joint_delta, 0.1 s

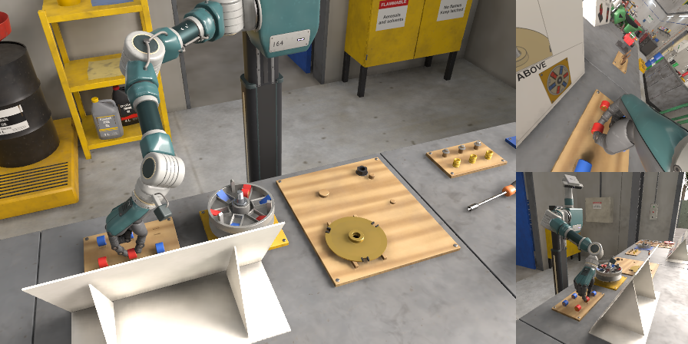R joints 93 57 -122 59 -112 72 -74, 562 -582 897, -1 0 -100, -6 -100 0, 3, tips 15 34 124, 16 60 125, 7 44 71, -10 40 63, -21 39 57. Torso joints 723. Base. Camera 1333 -544 1670, -74 27 -62, 36 93 -3

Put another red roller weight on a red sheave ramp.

R537514505522495533486497t504533484i507468483m500500497r500500497l500500498
